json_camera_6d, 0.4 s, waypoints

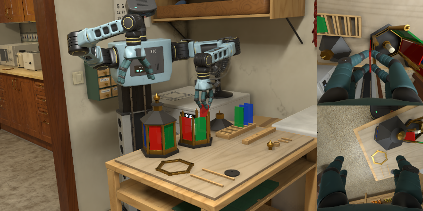R -91 -111 1496, 5 97 24, 91 -15 39, 112, tips 19 -66 131, 19 66 131, -19 66 131, -19 -66 131. L 222 -1 1789, 6 97 25, -67 22 -70, 0, tips 19 7 131, 19 -7 131, -19 -7 131, -19 8 131. Base. Camera 616, -6 -97 -24
{"right": {"position": [-0.091, -0.111, 1.496], "rotation": [-0.416, -0.196, 0.888, 0.908, -0.149, 0.393], "gripper": 0.112, "thumb": [0.019, -0.066, 0.131], "index": [0.019, 0.066, 0.131], "middle": [-0.019, 0.066, 0.131], "ring": [-0.019, -0.066, 0.131]}, "left": {"position": [0.222, -0.001, 1.789], "rotation": [0.736, 0.122, -0.666, -0.674, 0.221, -0.705], "gripper": 0.000, "thumb": [0.019, 0.007, 0.131], "index": [0.019, -0.007, 0.131], "middle": [-0.019, -0.007, 0.131], "ring": [-0.019, 0.008, 0.131]}, "base": [0.000, 0.000, 0.000]}

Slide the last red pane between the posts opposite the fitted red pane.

{"right": {"position": [-0.090, -0.112, 1.496], "rotation": [-0.416, -0.197, 0.888, 0.908, -0.149, 0.393], "gripper": 0.112, "thumb": [0.019, -0.066, 0.131], "index": [0.019, 0.066, 0.131], "middle": [-0.019, 0.066, 0.131], "ring": [-0.019, -0.066, 0.131]}, "left": {"position": [0.221, 0.005, 1.790], "rotation": [0.736, 0.124, -0.665, -0.674, 0.214, -0.707], "gripper": 0.000, "thumb": [0.019, -0.005, 0.125], "index": [0.019, 0.012, 0.121], "middle": [-0.019, 0.012, 0.122], "ring": [-0.019, -0.010, 0.121]}, "base": [0.000, 0.000, 0.000]}
